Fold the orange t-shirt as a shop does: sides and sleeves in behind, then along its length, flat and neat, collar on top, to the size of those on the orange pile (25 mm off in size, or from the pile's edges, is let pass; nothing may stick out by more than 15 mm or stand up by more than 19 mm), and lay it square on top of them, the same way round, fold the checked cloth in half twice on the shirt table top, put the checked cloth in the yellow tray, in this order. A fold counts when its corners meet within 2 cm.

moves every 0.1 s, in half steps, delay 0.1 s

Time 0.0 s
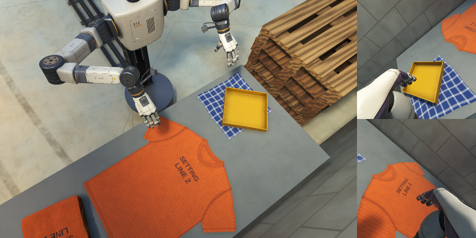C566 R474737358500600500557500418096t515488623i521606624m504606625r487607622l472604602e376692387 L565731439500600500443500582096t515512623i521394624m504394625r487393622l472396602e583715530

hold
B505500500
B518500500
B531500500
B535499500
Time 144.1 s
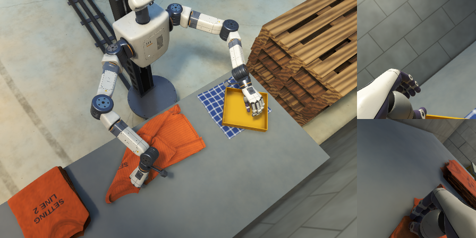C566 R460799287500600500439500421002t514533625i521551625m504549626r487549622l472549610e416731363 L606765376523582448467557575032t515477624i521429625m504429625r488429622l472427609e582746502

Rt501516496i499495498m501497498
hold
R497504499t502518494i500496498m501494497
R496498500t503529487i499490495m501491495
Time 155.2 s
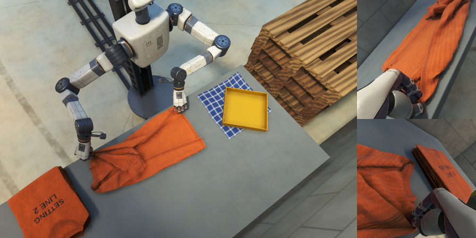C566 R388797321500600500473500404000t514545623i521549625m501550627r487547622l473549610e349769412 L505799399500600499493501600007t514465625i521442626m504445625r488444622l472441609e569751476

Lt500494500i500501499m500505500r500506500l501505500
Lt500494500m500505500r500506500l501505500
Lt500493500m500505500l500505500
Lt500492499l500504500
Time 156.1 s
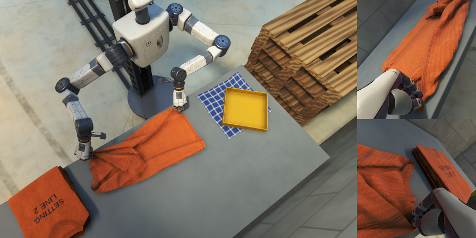C566 R388797321500600500473500404000t514545623i521549625m501550627r487547622l473549610e349769412 L505799399500600500493500600000t515457625i521445625m503450626r488453622l472451609e569751476

Lt501492497
R500500500t505529485i498481491m504488493 Lt501491497i500505499m501504498
R500494500t505525488i498484492m504489494 L501498502t502487494i500507497m500505497
R500484500t504522490i498485494m503490495 L504488502t502486494i500508497
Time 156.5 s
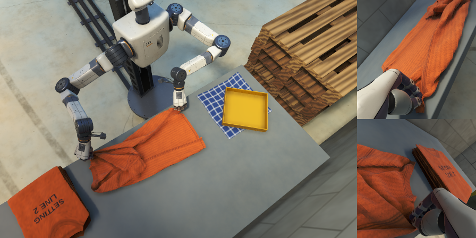C566 R388797321500600500473500404000t514545623i521550625m501550627r487547622l473549610e349769412 L505799399500600500493500600000t514453623i521445625m504452626r488453622l472451609e569751476

R500472500499498498500t504520491i498486494m503490495 L505476501499498498500
R500464500t501518492i497486494 L506462503
R501460502496496498500i495488495 L509450504496496498500
R501456502494494497500t502517493i495490496m501490495 L515442503492496495500
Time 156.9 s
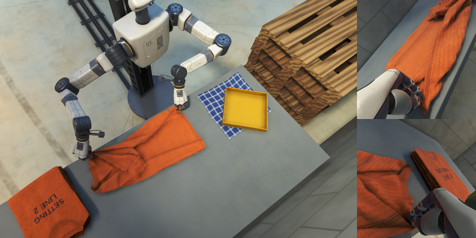C566 R388791321500600499474499404000t516545623i525548625m504551628r487547622l473549610e349768411 L506794399501600499491501600000t514451623i522445625m503454625r488453622l472451609e569748476

R500454504490494494500t501516493e501510506 L518440503491496493500
R500454504490494494500e501512506 L520438502490496494500
R500456504490492494500e501512506 L520440502490496494500t502489495i499508497m501500498r500496500l500496500
R499456503490492494500t502516494e501510506 L522440501490494494500
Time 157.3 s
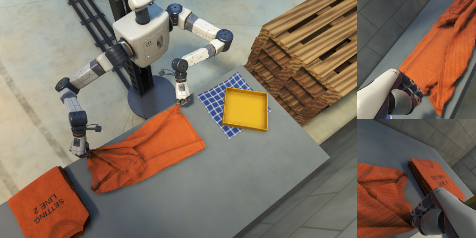C566 R388782321504600493478494403000t515545624i524549625m504551628r487547622l473549610e349769412 L510781400505600492489508599000t514451623i522445625m503453625r488453622l472451609e571742478

R500456504490492494500 L520440502490496494500t502488495i499509497l500497500
R500456504488494495500t502515494m501491495 L520438502490496494500m501502499
R500456504488494495500 L521440504489496493500e506464515
R500456504489492493500 L520440502489494493500e506462515
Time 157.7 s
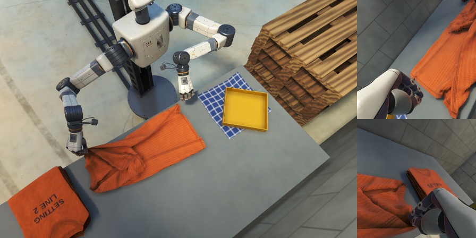C566 R388773322508599485483487402000t515545624i524549625m504551628r487547622l473549610e349771413 L514769400509599485486516598000t515450622i522444626m504451624r488449622l472447609e573736481

R500456504489492493500 L520440502490494494500e504462514
R499456503490492494500 L520440502490496494500t502489495
R501456502490492494500 L520440502490496494500
R502456503490492494500 L520440502490496494500
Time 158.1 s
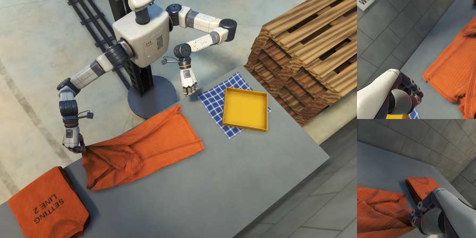C566 R389764322514597478487480403000t515545624i524549625m504551628r487547622l473549610e350772413 L519756400514597478483524596000t515450622i522444626m504451624r488449622l472447609e574728484

R500456504490492494500e506506494 L522440501490494494500
R500456504490494494500e507506491 L522440501489494493500
R499456503490494494500 L520440502489494493500
R499458503490492494500 L518442503490496494500
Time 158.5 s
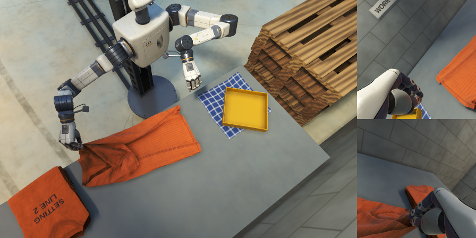C566 R389755323519594472491473404000t515545624i524549625m504551628r487547622l473549610e351772412 L523744400519594471481532593000t515450622i522444626m504451624r488449622l472447609e574722487

R499462503490492494500 L517446501491496493500
R500468504491494496500 L514456501492496495500
R501476502494496497500 L512466500494498497500
R501482502496498498500 L510476501496498498500
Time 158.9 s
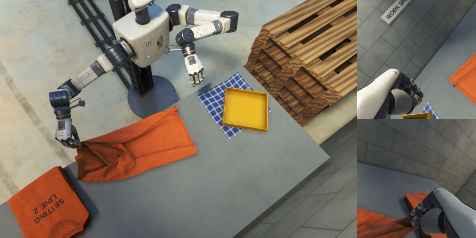C566 R389747323523591467495467406000t515545624i524549625m504551628r487547622l473549610e351772411 L526733400523591467480538590000t515450622i522444626m504451624r488449622l472447609e574718489

R500490500
L502494499
hold
hold
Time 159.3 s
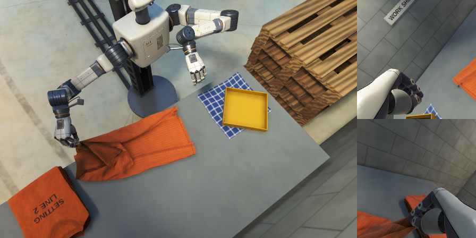C566 R389745323524591466495466406000t515545624i524549625m504551628r487547622l473549610e351772411 L528731400524591466480539590000t515450622i522444626m504451624r488449622l472447609e574717490

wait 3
L493512500501500502500t502491496i498508497m500502499r500499500l500499500
L488522500504498502500t501503500i499500499m500493501r499492500l499492501
L482538497506496506500t500519502i500490499m500486501r500487500l499486501e493504483
L476548495509496507500t500528502i500486500m500481501r500484500l500484500
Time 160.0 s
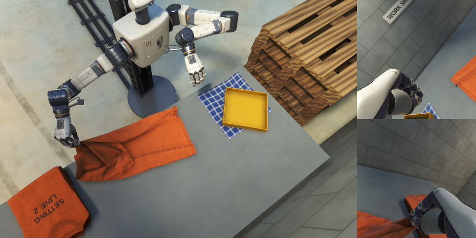C566 R389745323524591466495466406000t515545624i524549625m504551628r487547622l473549610e351772411 L526734400524591467478538590000t515451622i522443626m504449624r487445622l472443610e574717489

L468562493511494510500m500486501r501489499
L464572494513494511500i499491500m500488500r500491500l501492499
L463578492514492512500r500494500l501494500
L461580493514492512500
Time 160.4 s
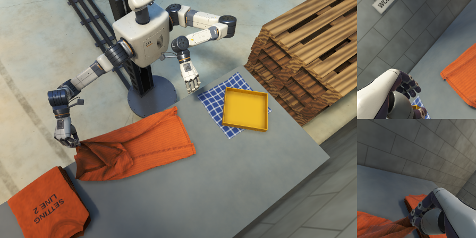C566 R389745323524591466495466406000t515545624i524549625m504551628r487547622l473549610e351771411 L519747399518595475473529592033t515478624i521429625m504430625r488430622l472429609e572721483

L460578491514494512500e480530463
L461576493513494511500l500499500
L461578493513492511500
L461578493514492512500
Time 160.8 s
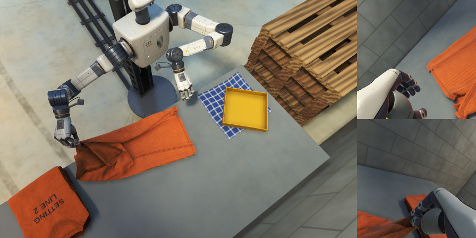C566 R389746323524591466495466406000t515545624i524549625m504551628r487547622l473549610e351772411 L511763398511598486466517592036t515479624i521428625m504427625r488427622l473425609e568727475

L461578493514494512500
L464582494513494511500
L469582495510494508500e479542476
L476582495509496507500e483540482
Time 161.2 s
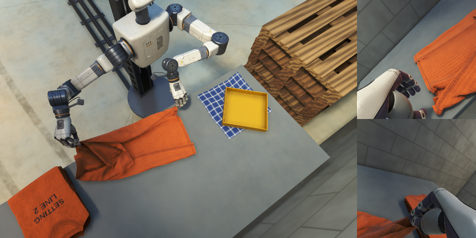C566 R389745323524591466495466406000t515545624i524549625m504551628r487547622l473549610e351772411 L503780397503600496460505592036t515479624i521428625m504427625r488427622l473425609e563737468

L484574496506498506500e490540492
Re505506497 L489562497e494536494
L496548500501500502500
L498536501
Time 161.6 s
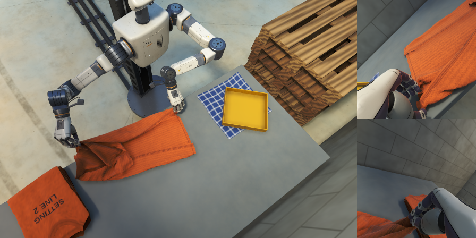C566 R389746323524591466495466406000t515545624i524549625m504551628r487547622l473549610e351772411 L500794396500600499459501591036t515479624i521428625m504427625r488427622l473425609e560745465

L500516500
L500506500
hold
hold
hold
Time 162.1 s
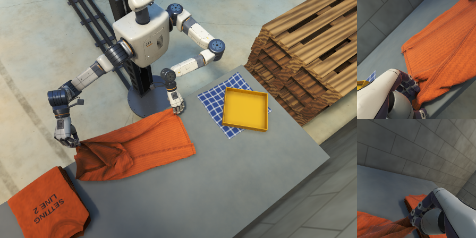C566 R389745323524591466495466406000t515545624i524549625m504551628r487547622l473549610e352772410 L500797396500600499459501591036t515479624i521428625m504427625r488427622l473425609e560747465

L500504500
L500506500
L500508500
L500506500
L500506500
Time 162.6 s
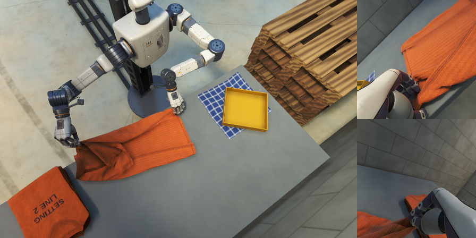C566 R389745323524591466495466406000t515545624i524549625m504551628r487547622l473549610e352772410 L500798396500600499459501591036t515479624i521428625m504427625r488427622l473425609e560748465

L500506500
hold
hold
hold
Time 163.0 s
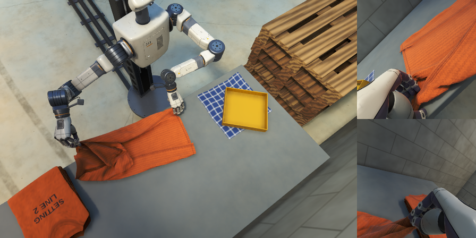C566 R389745323524591466495466406000t515545624i524549625m504551628r487547622l473549610e352772410 L500800396500600499459501591036t515479624i521428625m504428625r488427622l473425609e560749465

hold
L500504500
hold
L500506500i500500501
hold
Li500500501
R500500500
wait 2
Lt500495500i500506500m500505500r500505500l500504500
hold
Li500507499r500505500l500504500
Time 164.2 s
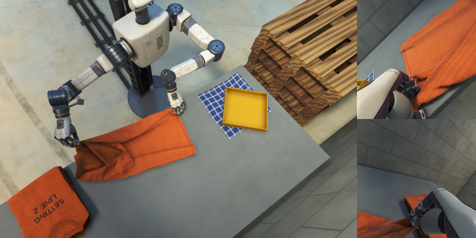C566 R389745324524591466495466406000t515545624i524549625m504551628r487547622l473549610e352772410 L500800396500600498459502591032t515477624i521430626m504430625r488429622l473427609e560749465

Lt500496500i500507499m500505500r500506500l500505500
L499506503t500496500i500506500m500505500r500505500l500505500
Lr500506500l500505500
Lt500496500i500504500m500505500r500506500l500505500
